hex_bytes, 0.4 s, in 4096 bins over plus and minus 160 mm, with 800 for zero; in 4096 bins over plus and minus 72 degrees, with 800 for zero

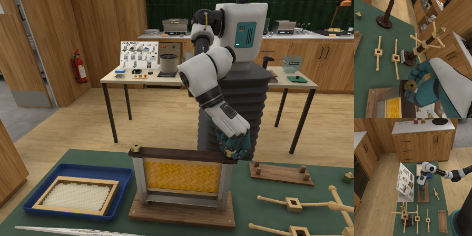R 136 345 422, 0 100 0, 79 0 -61, 21, tips 16 29 124, 24 66 125, 5 65 125, -10 43 56, -22 41 51. Base. Camera 599, -1 50 87, 100 2 0

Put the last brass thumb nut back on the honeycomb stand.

8118047FB804809D4AEE6800800800800800800800800800800800800800800800800800800
